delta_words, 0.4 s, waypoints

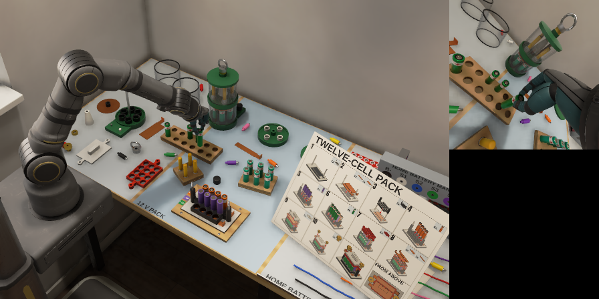R -75 1097 1232, 0 100 0, 57 0 82, 6, tips 13 25 104, 13 51 106, 6 37 54. Base. Camera 2029, 0 69 72, 100 0 0

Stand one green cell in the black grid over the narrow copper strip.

R right 7 up 64 near 41 cw 14 close 6t501509497i501492497m500500499 B500500500
